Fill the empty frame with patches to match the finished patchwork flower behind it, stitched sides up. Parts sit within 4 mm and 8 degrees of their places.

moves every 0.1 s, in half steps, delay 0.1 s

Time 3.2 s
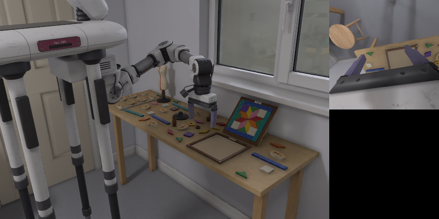C521 R534625528500600499436500577110e499566613

hold
B501502501
B505506502
B510512504
B515519506
B520525509
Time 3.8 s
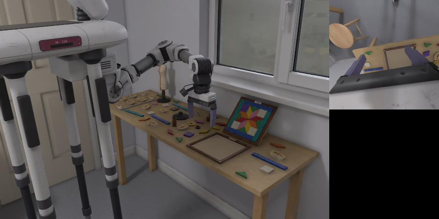C521 R534625535500600499435500576110e498566619

B524530510
B528535512
B531539513
B533542515
B535544515
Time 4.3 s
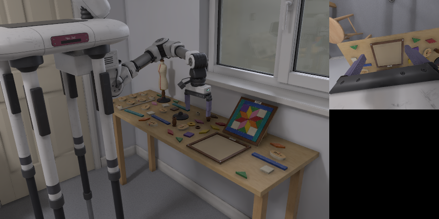C521 R532625564500600499432500573110e493566647

B536546515
B536546515
B535545515
B534543515
B532540514
